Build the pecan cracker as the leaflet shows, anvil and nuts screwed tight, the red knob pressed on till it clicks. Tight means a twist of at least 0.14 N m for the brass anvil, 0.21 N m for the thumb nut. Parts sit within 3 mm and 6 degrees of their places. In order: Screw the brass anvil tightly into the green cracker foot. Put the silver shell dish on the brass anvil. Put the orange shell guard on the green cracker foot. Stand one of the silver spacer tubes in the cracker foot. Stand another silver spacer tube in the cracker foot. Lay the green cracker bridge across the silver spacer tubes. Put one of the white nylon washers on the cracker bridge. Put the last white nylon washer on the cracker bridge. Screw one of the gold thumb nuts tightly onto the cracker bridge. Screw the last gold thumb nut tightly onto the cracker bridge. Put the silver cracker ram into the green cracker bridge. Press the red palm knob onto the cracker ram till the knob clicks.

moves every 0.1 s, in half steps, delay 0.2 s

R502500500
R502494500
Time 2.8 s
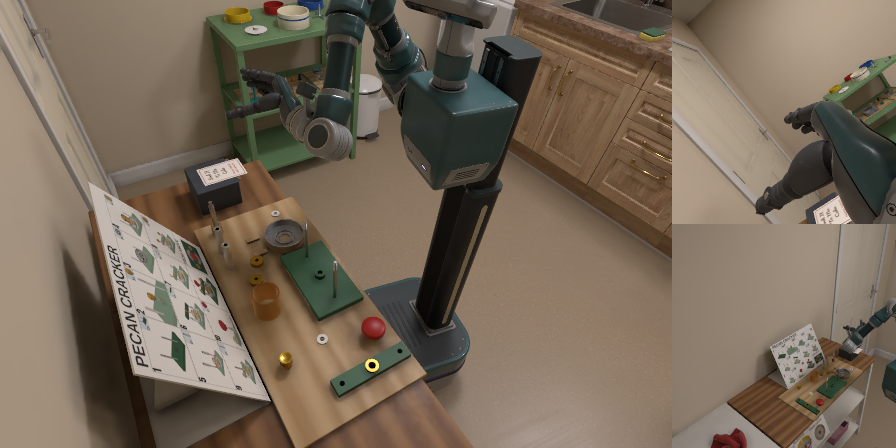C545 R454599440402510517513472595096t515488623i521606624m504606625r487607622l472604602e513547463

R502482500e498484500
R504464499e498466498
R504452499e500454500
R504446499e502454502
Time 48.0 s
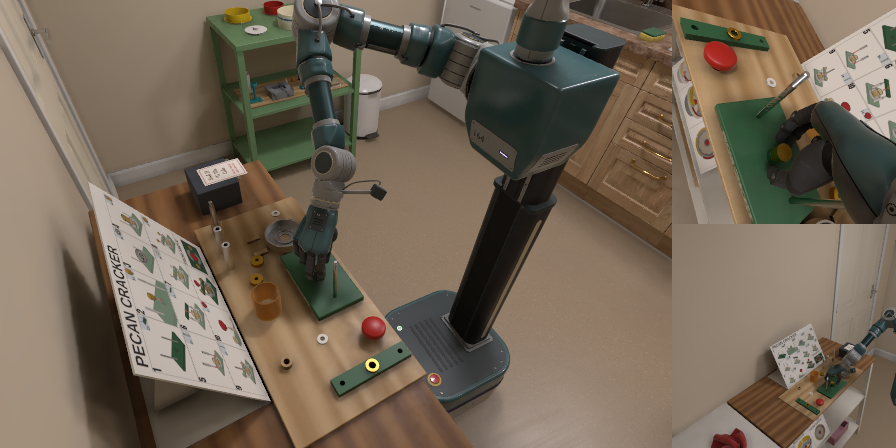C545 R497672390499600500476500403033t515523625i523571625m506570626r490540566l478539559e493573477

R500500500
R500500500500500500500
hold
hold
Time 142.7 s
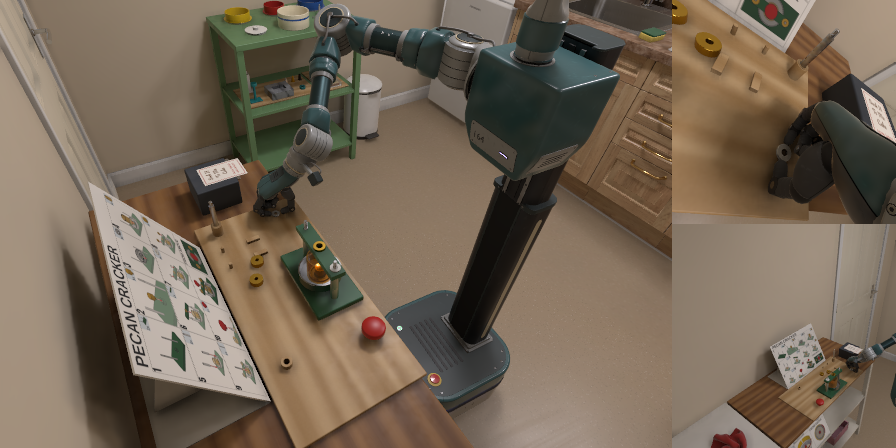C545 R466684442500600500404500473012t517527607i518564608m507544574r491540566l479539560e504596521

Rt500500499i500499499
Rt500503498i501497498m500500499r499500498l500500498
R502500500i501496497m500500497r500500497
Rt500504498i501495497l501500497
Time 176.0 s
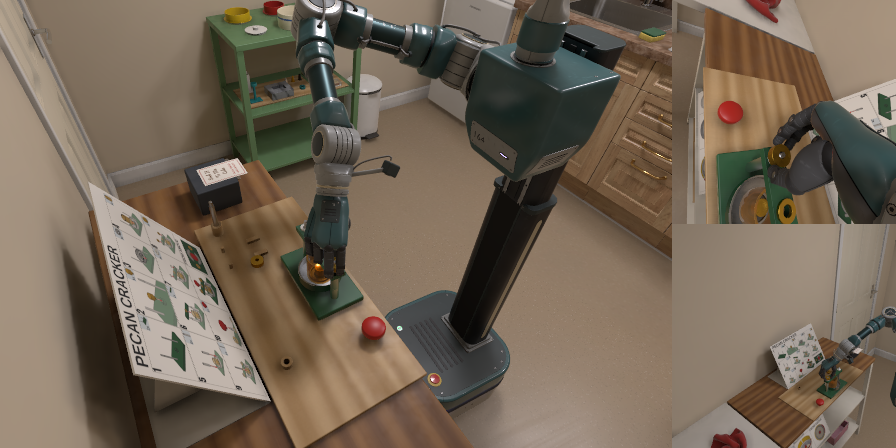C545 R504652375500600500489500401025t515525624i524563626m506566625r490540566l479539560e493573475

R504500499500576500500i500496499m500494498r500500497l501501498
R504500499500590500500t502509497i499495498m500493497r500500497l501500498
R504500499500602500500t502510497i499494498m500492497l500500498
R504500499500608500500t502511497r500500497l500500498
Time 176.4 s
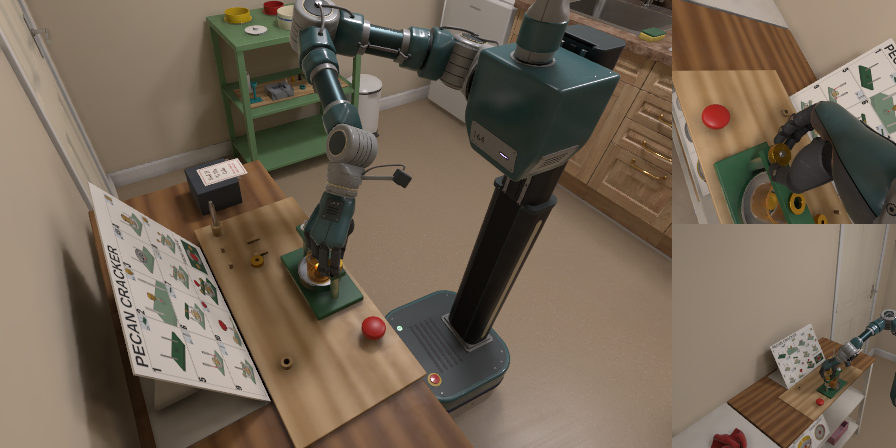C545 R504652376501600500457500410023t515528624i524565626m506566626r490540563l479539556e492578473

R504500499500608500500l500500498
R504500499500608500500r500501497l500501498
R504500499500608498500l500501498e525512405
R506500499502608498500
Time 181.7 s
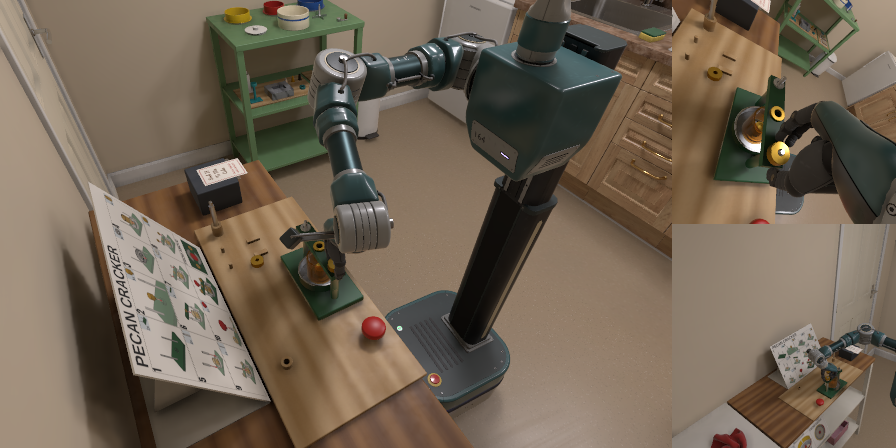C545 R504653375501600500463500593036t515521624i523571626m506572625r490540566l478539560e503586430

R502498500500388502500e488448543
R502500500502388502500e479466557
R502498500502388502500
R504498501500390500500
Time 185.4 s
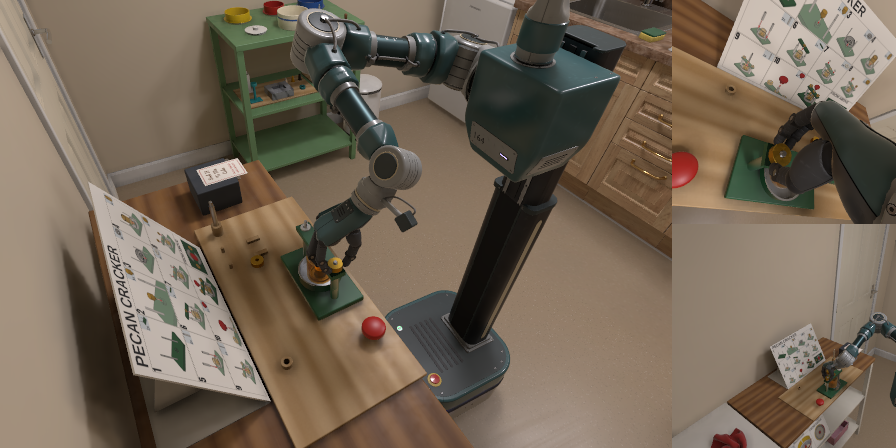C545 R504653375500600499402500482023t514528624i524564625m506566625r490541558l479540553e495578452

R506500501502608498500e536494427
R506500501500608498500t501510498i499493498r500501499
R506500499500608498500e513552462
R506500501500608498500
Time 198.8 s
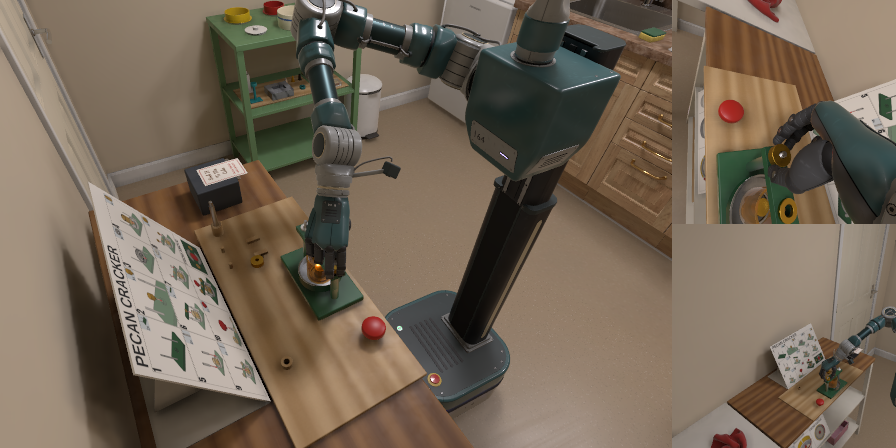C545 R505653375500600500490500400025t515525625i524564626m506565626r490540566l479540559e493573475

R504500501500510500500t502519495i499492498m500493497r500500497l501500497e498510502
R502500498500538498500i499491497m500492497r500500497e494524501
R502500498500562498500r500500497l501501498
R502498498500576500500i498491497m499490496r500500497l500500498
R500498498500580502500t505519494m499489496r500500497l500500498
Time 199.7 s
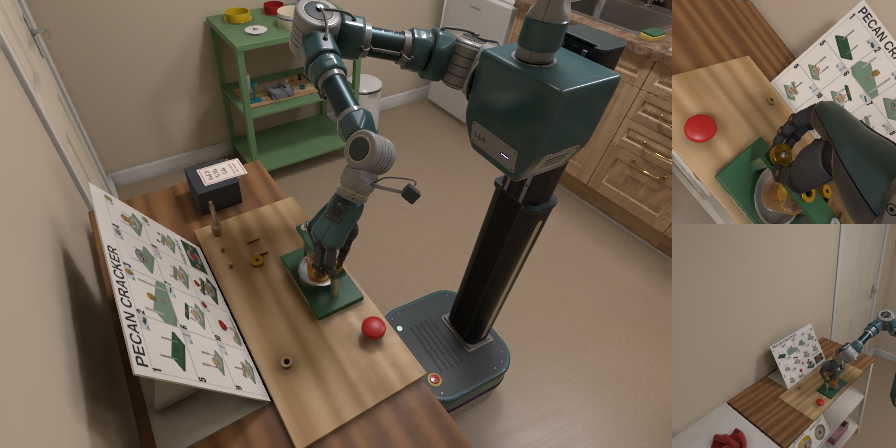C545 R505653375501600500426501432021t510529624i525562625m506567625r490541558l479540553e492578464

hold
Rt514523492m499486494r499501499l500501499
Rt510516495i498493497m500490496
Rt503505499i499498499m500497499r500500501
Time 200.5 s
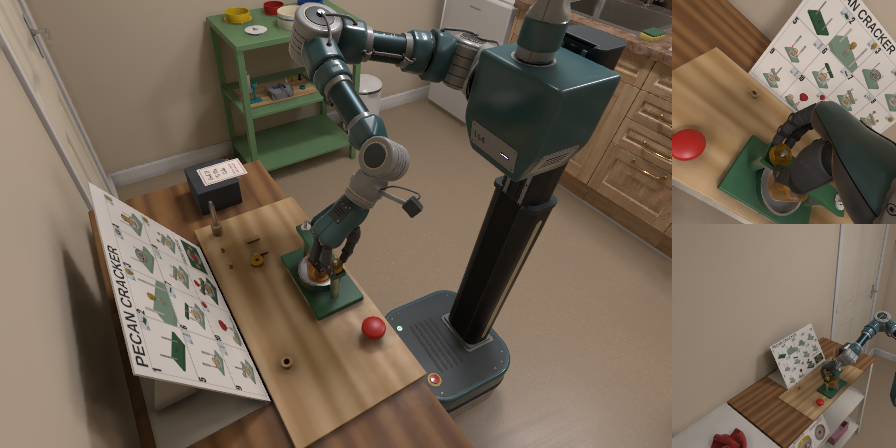C545 R505653375500600499418499443024t509528624i525564625m506568626r491541557l478541551e493578462

Rt502494500i499507500m500505500r500500501l501500501
Rt504495500i499507500m500503500r500498503l501499504
Rt505497501i498506500m500501500r499499506l500499503
Ri499502500
Rt503500500i499500500l500500502
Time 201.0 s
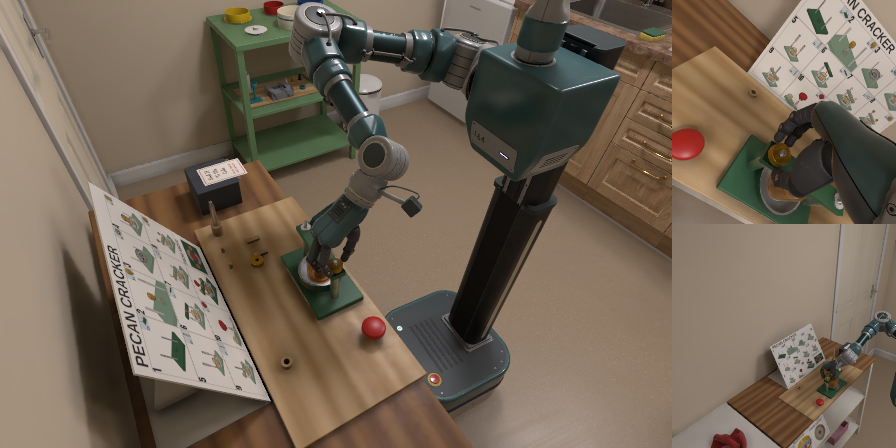C545 R504653376500600500417500444034t510523624i525570625m506572626r491540559l479541553e493578462

Rr500500502
Rt501500500r500500502
Rl500500502
Rr500501501
R502494498t500496500i500503500m500504500r500501501
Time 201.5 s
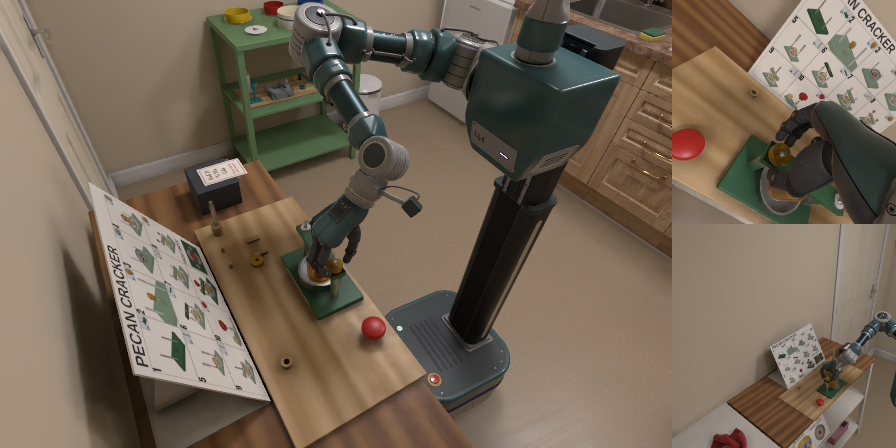C545 R504653376500600500418500443035t515522624i524572625m506572626r490540565l478540557e493578462

R502472498t500495500i500505500m500505500l501500501
R498450502
R484446511500504498500
R463460524500506498500l500499501
R438494538500508500500
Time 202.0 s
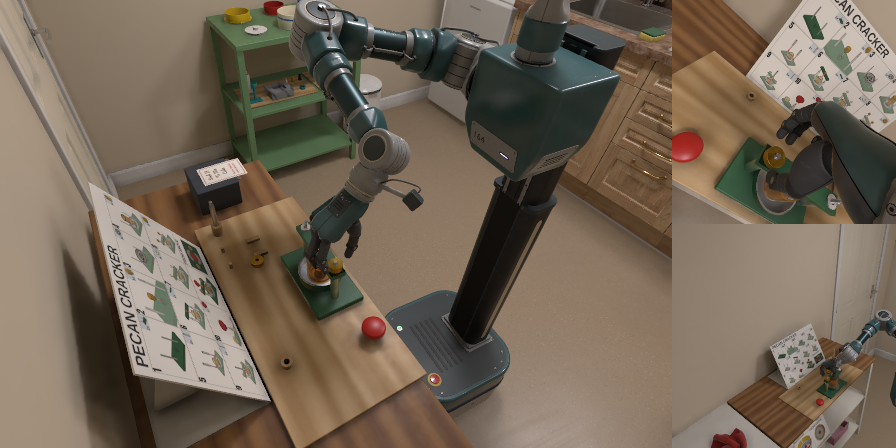C545 R504646376500600500417500444044t515517624i524577625m506576626r490541566l479540559e493573465

R422522547500510500500
R415538552502512500500
R415540552502512500500
R418540550500512500500e499522549
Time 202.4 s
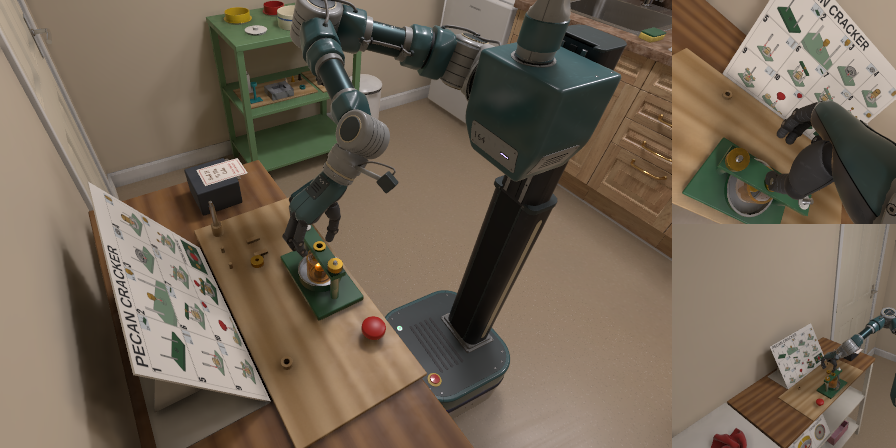C545 R492645383501600500414500448045t515517624i524577625m506577626r490541566l479539560e492575474

R416540550500512502500
R416540550500512502500
R422544547500512500500
R443558536500508500500
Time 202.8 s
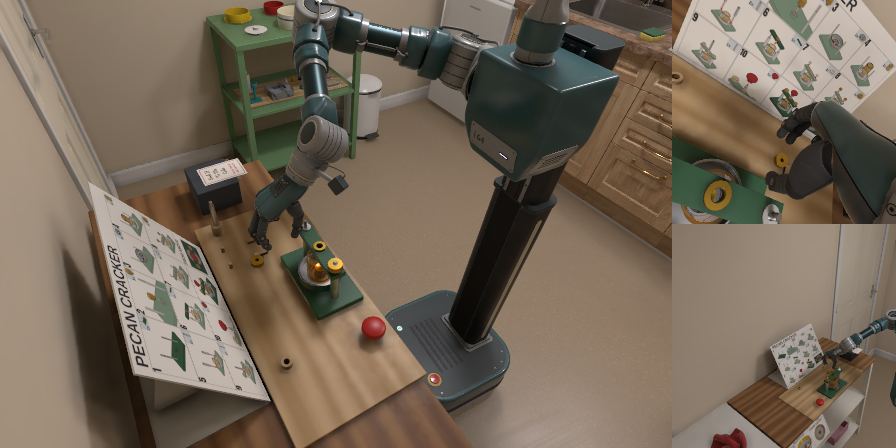C545 R474654393501600500410501456045t515517624i524577625m506577626r490541566l479539560e492580484

R465572522500506502500
R486568510
R498552502
R502528498
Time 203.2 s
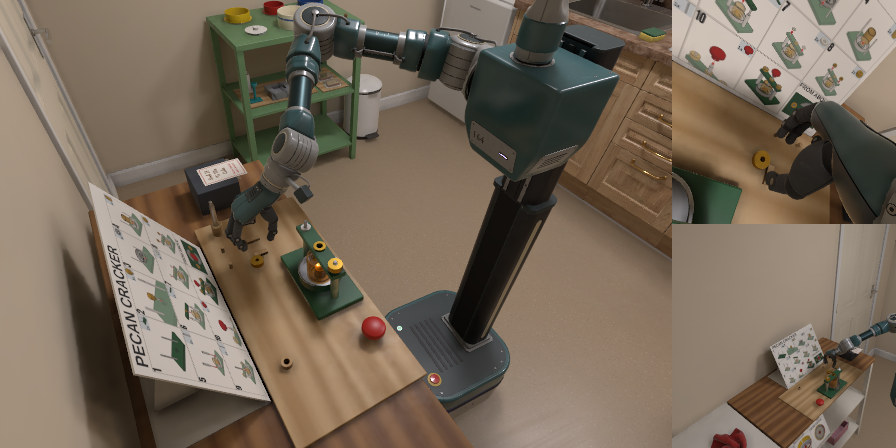C545 R461666401501600500408501462045t515517624i524577625m506577626r490541566l479539560e491587488

R504508499
hold
hold
R501512496502500500500
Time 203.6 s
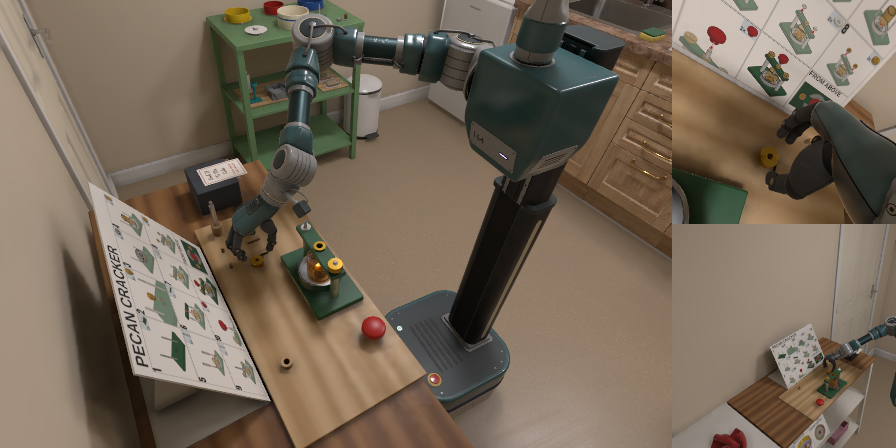C545 R460673401500600500407500462045t515517624i524577625m506577626r490541566l479539560e491591487

R499526492
R501534494
R502528498
R504516501
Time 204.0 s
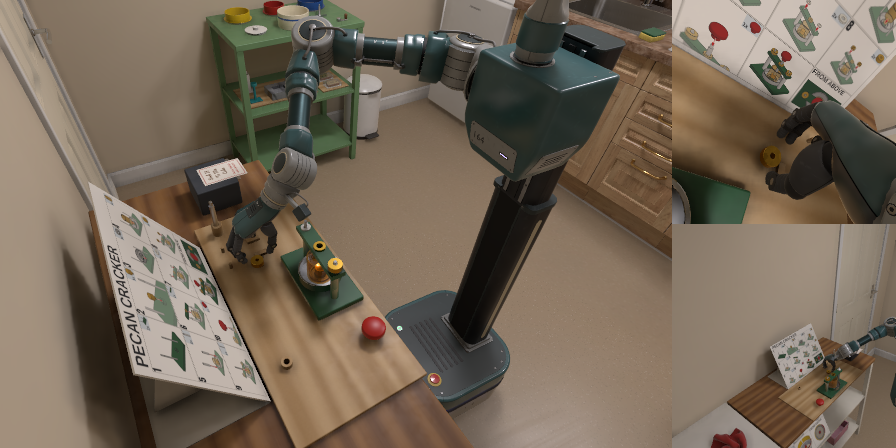C545 R460676401500600500407501462045t515517624i524577625m506577626r490541566l479539560e491593486

hold
hold
Rt500503500i500498500m500496500
Rt500506500i500495500m500494500
hold
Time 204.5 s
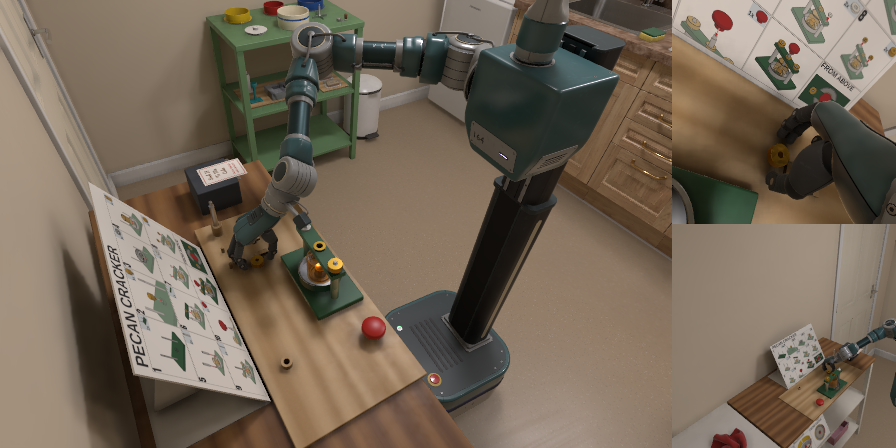C545 R460680400500600500407500462045t515517624i524577625m506577626r490541566l479539560e491595485

Rt500505500i500496500m500494500
Rt500504500i500496500m500494500
Rt500504500i500496500m500494500
Rt500505500i500496500m500494500
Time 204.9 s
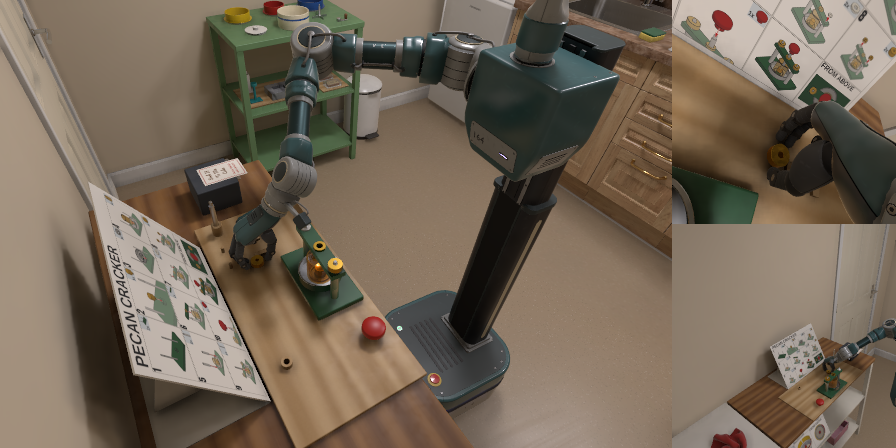C545 R460680400500600500407500462034t515522625i524572625m506570626r490541566l479539560e491595485

Rt500505500i500496500m500499499
Rt500500499i500496500
Rt500500499i500496500
Rt500504499i500500499m500498499
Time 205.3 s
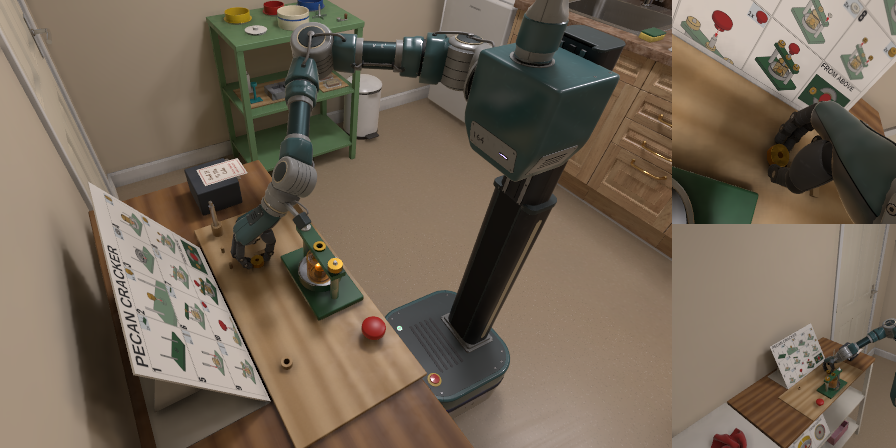C545 R460680400500600500407500462026t515526625i524567625m506566626r490541566l479539560e491595485

Rt501509498i500499499m500496499r500500499l500500499
R502496500t501509499r500500497l501500497
R502472498500498500500i499497500
R506446499500496500500t500508499m500495499r500500497l501501497e503464509
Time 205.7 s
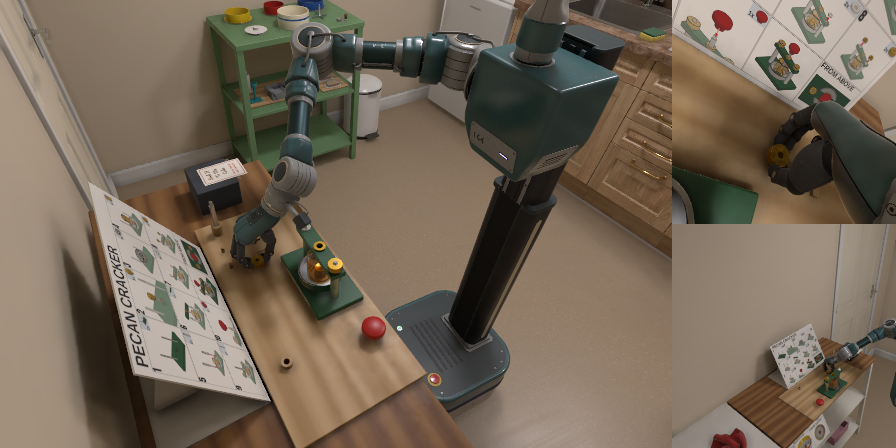C545 R460680400500600500407500462025t515527624i524566625m506566625r490541566l479539559e491595485

R518430499500486502500i499496499r500500497l501500498
R534428502500474500500t500508498m500495498l500500498
R544432502500466500500t500509498m500495498r500500497l500500498
R548440503500464500500t500510497i500496499m500494497l500500498
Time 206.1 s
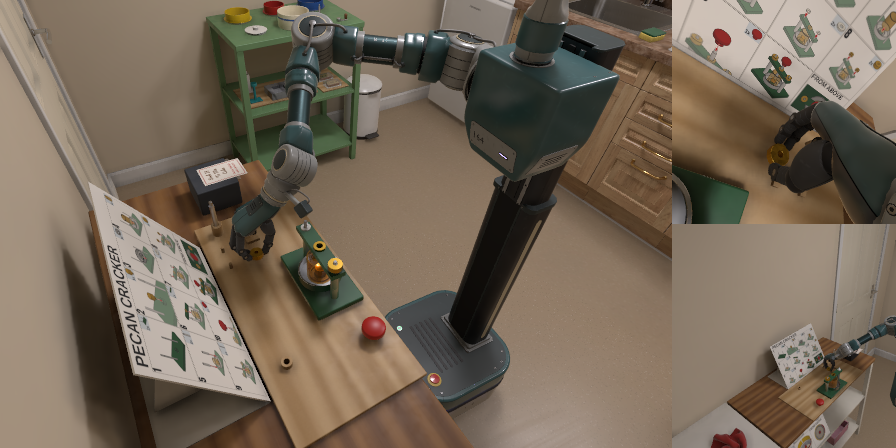C545 R461671400500600500409500458024t515527625i523566625m506566626r490540562l479540556e491589487

R548446503502462500500t500511497m500494498r500501497l500501498
R549444501500460500500l500501498
R549444501500460500500r500501498
R550444503500462498500r500501498l500501499
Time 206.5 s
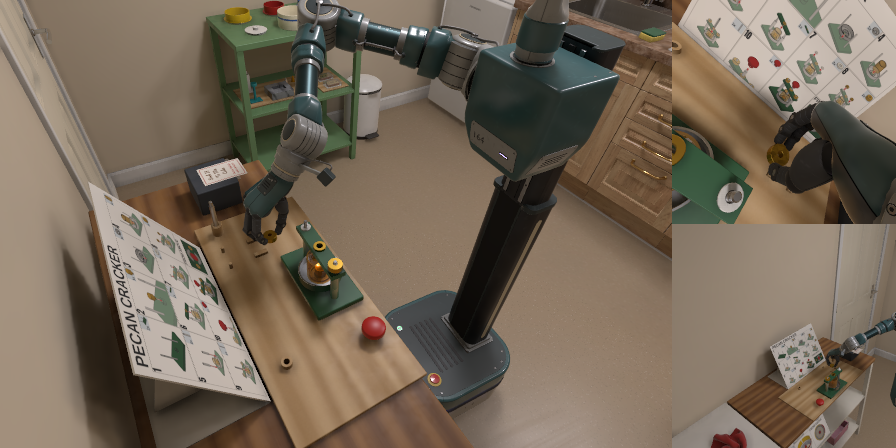C545 R470658401500600501423500436023t515528624i524566625m507565625r490540559l479540553e494582496

R550444503500462498500
R548446503500462500500
R549454501500460500500r499501499l500501499e514478523
R547466500500464500500
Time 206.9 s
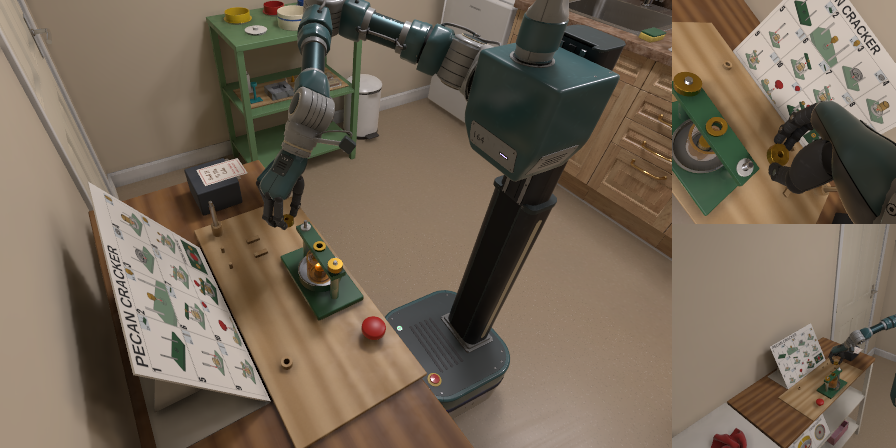C545 R480647402500600500444500417023t515528624i524566625m507566625r490542557l478541552e497576502

R531500499500476500500
R514532501
R504532501502498498500
hold
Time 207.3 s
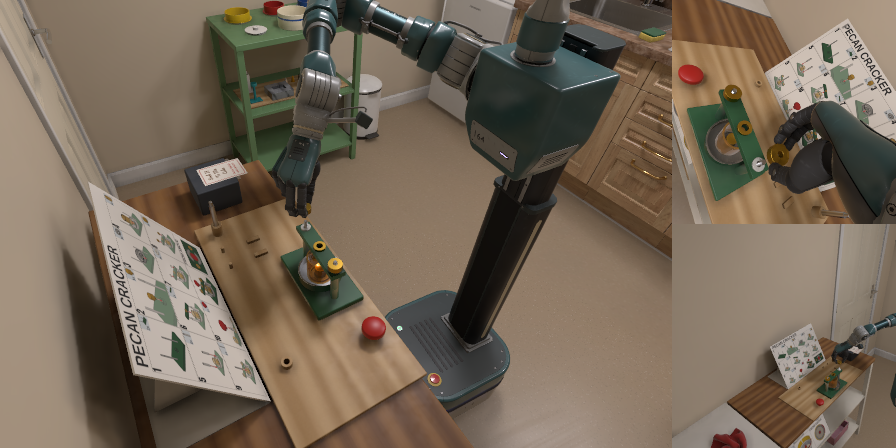C545 R488641402499600500465500406023t515528624i524566625m507566625r490543556l478542551e499573506

hold
hold
R504504503
R503508505498500502500
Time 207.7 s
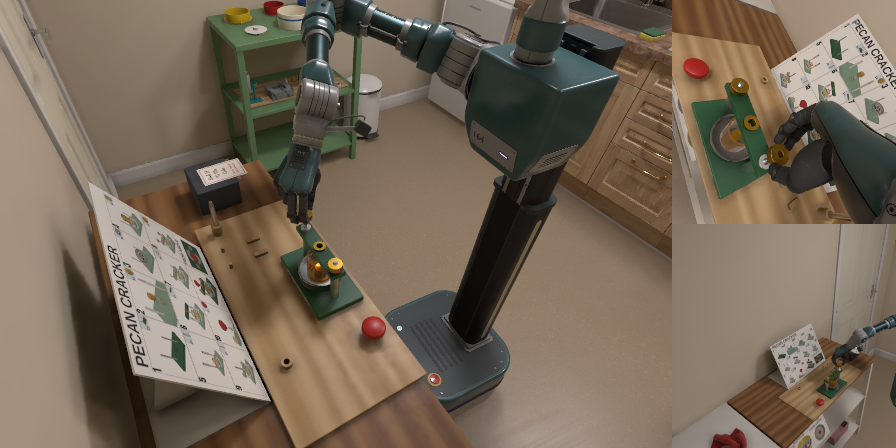C545 R489645403500600501466501406023t515528624i524566625m507566625r490543556l478542551e498575505

R504512503
R504512501
R504512499
R502512498
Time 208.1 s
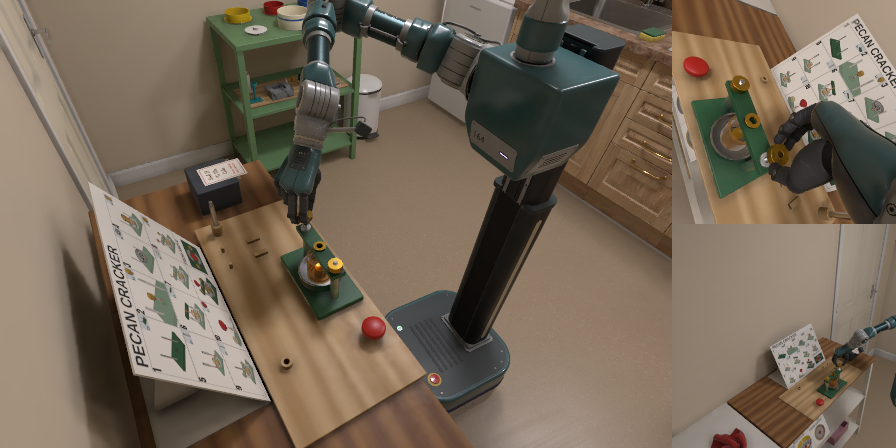C545 R489646403500600500466500406023t515528624i524566625m507566625r490543556l478542551e499576506

R502512498
R502512498
R504510499
R504510499
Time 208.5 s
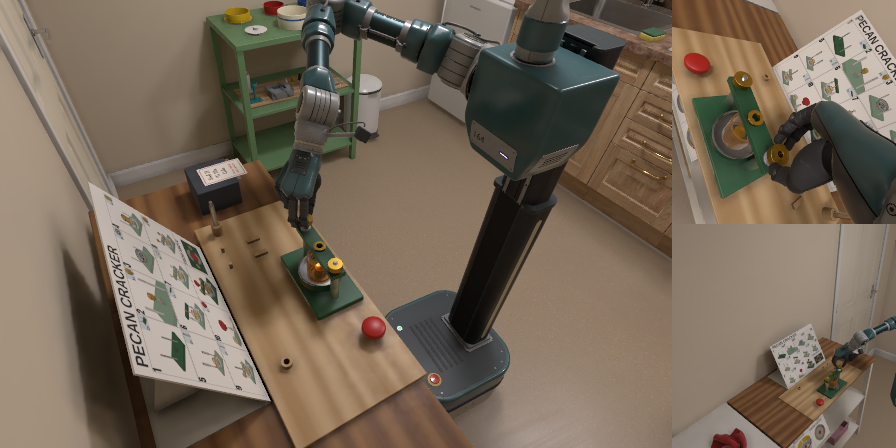C545 R489649403500600500466500406023t515528624i524566625m507566625r490543556l478542551e498577506

hold
hold
Rt501510498m499493497
hold
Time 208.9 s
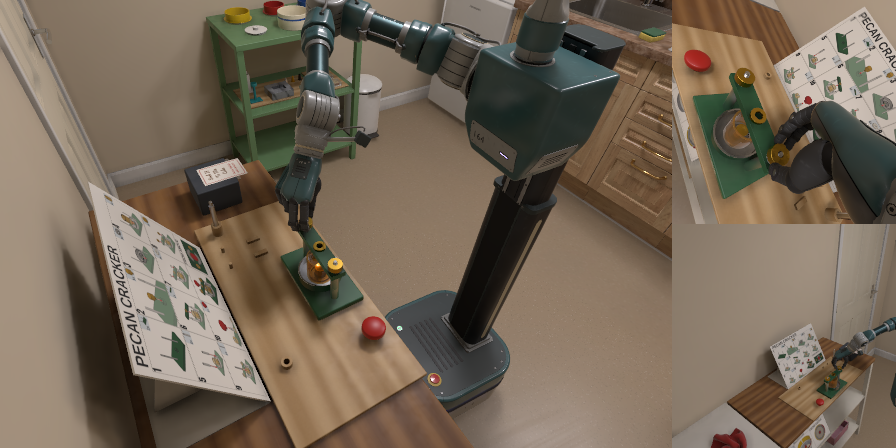C545 R489651403500600500466500406023t515528624i524566625m507566625r490543556l478542551e498579506

R504500499500506500500
R504500499500534500500t501511497i499495499m500493497
R504500499500564498500
R504500499500584500500m500492497
R504500499500598500500
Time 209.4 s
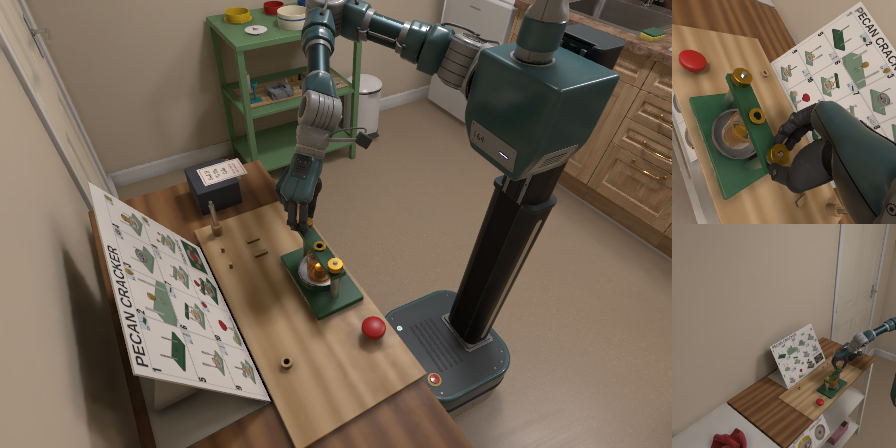C545 R489651403500600500458500409023t515528624i524566625m506566625r490543556l478542551e497579505

R505500497498606500500
R505500497498608500500
R505500497500608500500e483500393
R505500497500610498500
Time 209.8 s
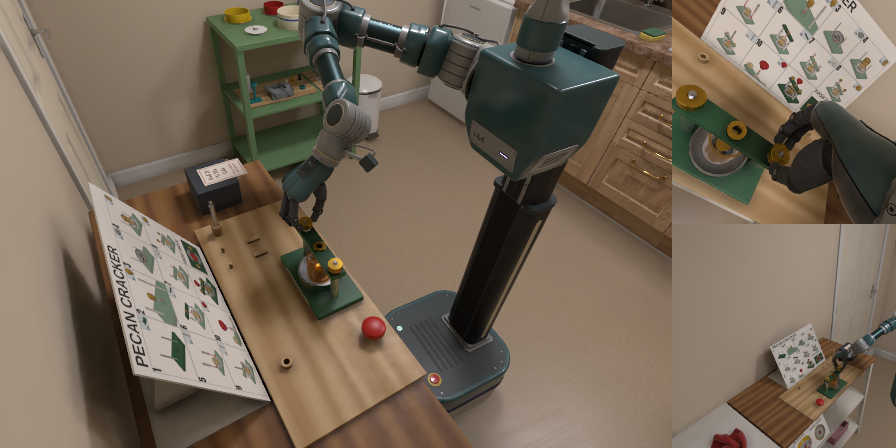C545 R489651403500600499411500455023t515528624i524566625m506566625r490543556l478542551e493580493

R507500497500610498500e496504400
R507500497502608498500e510470398
R507500497502608498500e522442400
R507500497500610498500e521462418
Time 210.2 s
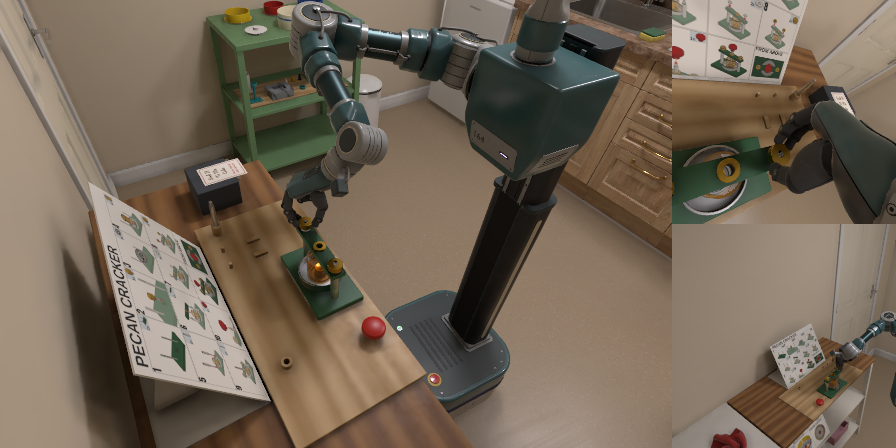C545 R488651403500600498405500531023t514528624i524566625m506566625r490543556l478542551e491581473

R507500497500610498500
R504500499500608498500
R504500499498608498500
R506500499498610498500
